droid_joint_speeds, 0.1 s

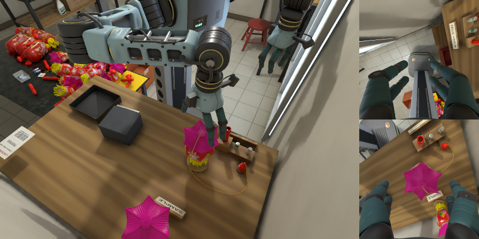R joints 120 69 -110 107 102 -95 46, 442 -326 1024, -1 -2 -100, 99 -15 -1, 112, tips 19 -67 131, 19 66 131, -19 66 131, -19 -66 131. L joints 110 24 -96 102 -71 89 -14, 415 34 1030, -1 0 -100, -1 -100 0, 42, tips 19 29 131, 19 -29 131, -19 -29 131, -19 30 131. Torso joints 673. Base. Camera 671 -593 1465, -49 40 -78, 64 77 -1

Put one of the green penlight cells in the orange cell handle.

[0.01, 0.00, 0.01, -0.01, 0.01, -0.02, 0.00, 0.00, 0.000, 0.000, 0.000, 0.000, 0.000, 0.000, 0.000, 0.000, 0.000, 0.000, 0.000, 0.000, 0.08, -0.01, -0.07, -0.01, 0.07, -0.04, -0.02, 0.62, 0.000, 0.000, 0.000, 0.000, 0.000, 0.000, 0.000, 0.000, 0.000, 0.000, 0.000, 0.000, -0.009, 0.000, 0.000, 0.00]
